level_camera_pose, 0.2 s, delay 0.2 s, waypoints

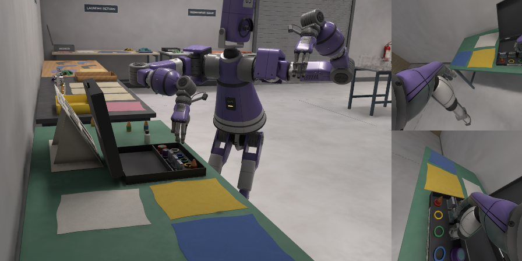R -41 451 1481, -2 100 -1, -20 -2 -98, 30, tips 15 24 124, 24 69 125, 6 70 126, -10 40 66. L 395 173 1470, 0 100 0, 41 0 91, 96, tips 15 12 123, 21 -106 124, 4 -106 125, -13 -107 122. Base. Camera 556, 1 27 96, 100 -3 0
R490613620498600499480498402030t500500500i500500500m500500500r500500500 L599543617500600500541500591096t500500500i500500500m500500500r500500500 B500500500

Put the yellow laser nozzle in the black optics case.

R480613638496600499480498402029t499500500r500500499
